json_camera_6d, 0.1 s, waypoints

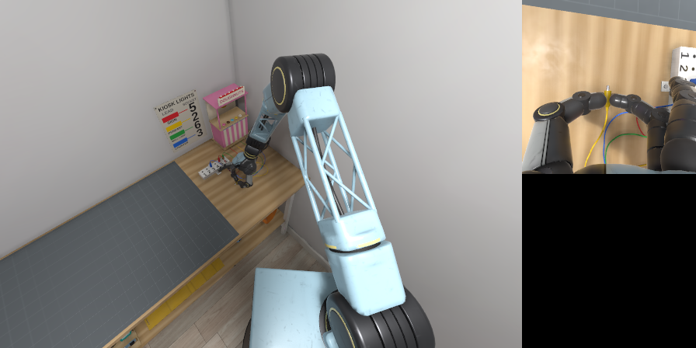R -117 38 1128, -37 68 63, -66 -67 34, 4, tips 0 -16 159, 30 104 172, 0 11 161, -30 104 172. Camera 968, 0 -60 -80
{"arm": {"position": [-0.117, 0.038, 1.128], "rotation": [-0.655, 0.292, -0.697, -0.658, -0.673, 0.336], "gripper": 0.004, "thumb": [0.000, -0.016, 0.159], "index": [0.030, 0.104, 0.172], "middle": [0.000, 0.011, 0.161], "ring": [-0.030, 0.104, 0.172]}}

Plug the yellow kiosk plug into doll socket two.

{"arm": {"position": [-0.155, 0.007, 1.115], "rotation": [-0.716, 0.456, -0.529, -0.674, -0.651, 0.350], "gripper": 0.000, "thumb": [0.000, -0.003, 0.151], "index": [0.030, 0.097, 0.175], "middle": [0.000, -0.009, 0.148], "ring": [-0.030, 0.098, 0.175]}}
